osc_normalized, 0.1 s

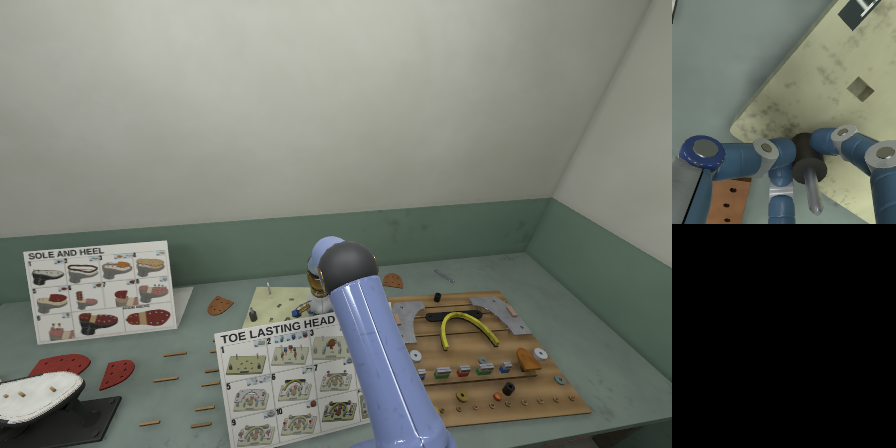R 593 92 40, 1 1 -100, 100 1 1, 8, tips 0 0 136, 14 22 146, -8 2 141. Base. Camera 32 138 808, 82 -14 -56, -16 -99 0

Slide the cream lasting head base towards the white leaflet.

[-0.043, 0.002, -0.001, 0.004, -0.002, -0.011, 0.66, 0.000, 0.000, 0.000, -0.014, -0.006, -0.012, -0.003, 0.005, 0.020, -0.003, -0.001, -0.001]
